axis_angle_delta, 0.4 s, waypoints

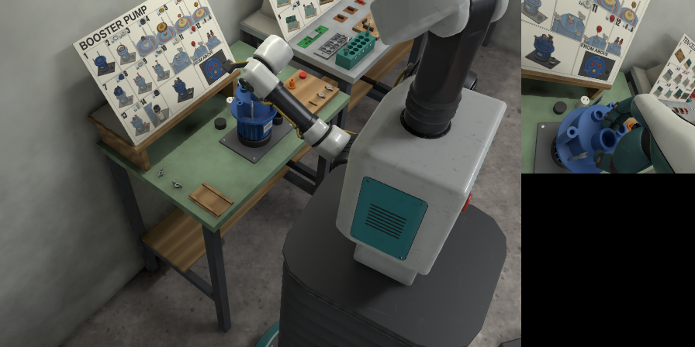R 475 -333 985, 0 0 -100, 73 -68 0, 31, tips 15 24 124, 24 70 125, 6 70 125, -10 40 66, -21 39 60. Base. Camera -74 542 1898, 33 -54 -77, -86 -52 0

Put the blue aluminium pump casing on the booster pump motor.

position: 0.0 -0.2 0.0; rotation: -0.75 0.67 0.01 0.5; gripper: 0.9; thumb: 0.2 2.5 -0.7; index: -0.1 -1.3 -0.3; middle: -0.1 -1.4 -0.5; ring: 0.0 0.0 -0.5; little: 0.1 0.1 -0.3
base: 0.0 0.0 0.0
